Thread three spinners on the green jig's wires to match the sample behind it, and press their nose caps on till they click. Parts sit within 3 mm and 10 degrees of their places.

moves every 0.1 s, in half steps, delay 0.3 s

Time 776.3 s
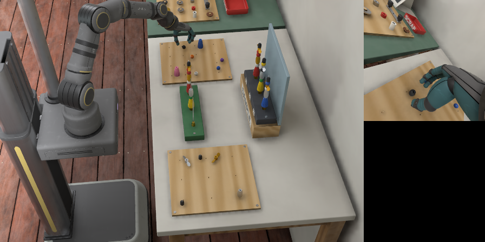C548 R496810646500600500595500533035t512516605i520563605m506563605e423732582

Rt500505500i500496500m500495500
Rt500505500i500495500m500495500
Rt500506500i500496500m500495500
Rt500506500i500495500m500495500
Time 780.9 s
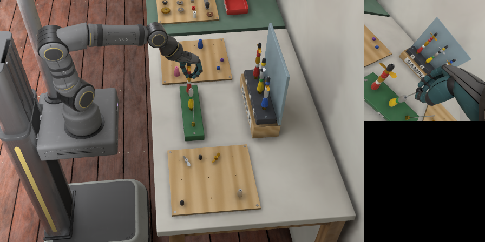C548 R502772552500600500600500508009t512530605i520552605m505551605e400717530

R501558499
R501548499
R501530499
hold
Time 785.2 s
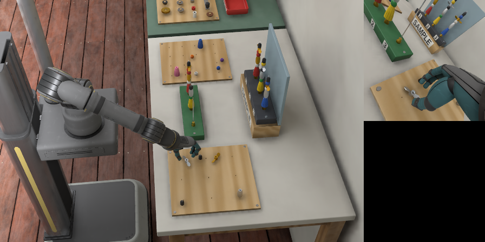C548 R497810494500600500593500536033t512517605i520562605m505562606e404731500

hold
R501514504t501505500i500497500m500496500
R503528506t501507500i500495500m500494500
R503538506t501507500i500495500m500494500
R501536504t500506500i500495500m500494500
R501524501497500500500t500505500i500495500m500494500
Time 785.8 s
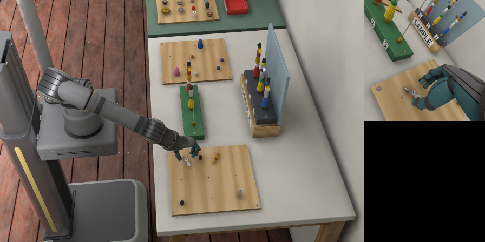C548 R497811495500600500593500536029t512519605i520561605m505561606e405731500

Rt500505500i500495500m500494500
Rt500506500i500495500m500494500
R500500500500500500500t500506500i500495500m500494500
Rt500506499i500495500m500494499
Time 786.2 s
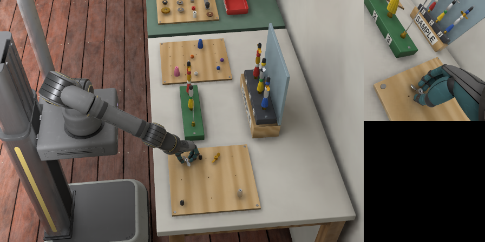C548 R497816495500600500593500536015t513526605i520555605m505553606e406733498

Rt500501499i500494500m500499499
R501500501t500505498i499498499m500498498
Rm500498499
Rt500505499i499500499
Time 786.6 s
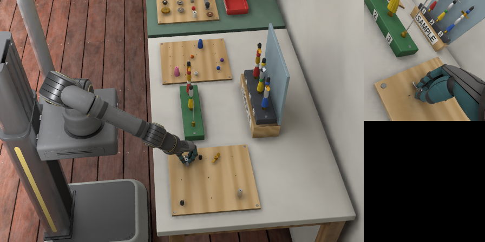C548 R497816495500600499593500536006t513530605i521550606m506547606e406733498

hold
hold
R501482501
R503460506500502500500
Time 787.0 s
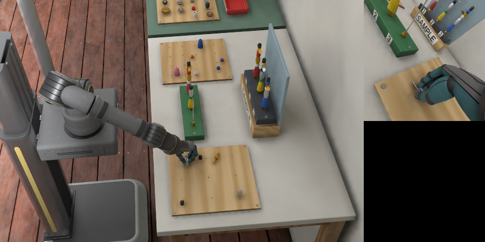C548 R497816495500600500593500536006t513531605i520550605m506548606e406733498

R505426524500506500500e489458551
R505402547500512500500
R508390569500514500500
R508388583500516500500
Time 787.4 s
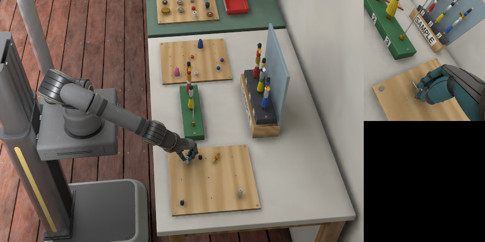C548 R497812496500600500593500535006t513531605i520550605m506548606e406732499

R508390589500516500500
R508396595501514501500
R510402599501514501500
R511406603501514501500
